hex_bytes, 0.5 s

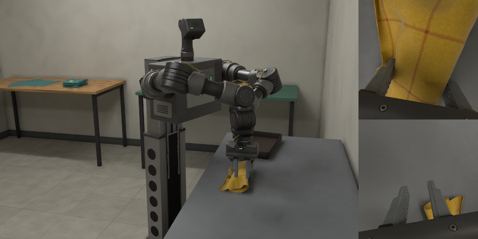R 217 556 1297, 1 100 0, -95 1 30, 30. L 258 662 1547, 0 100 0, 96 0 -29, 66. Base. Camera 1487, -1 26 97, 100 2 0

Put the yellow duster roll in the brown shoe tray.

800800800800800800B9E83A8076F57F380A83182D800800800
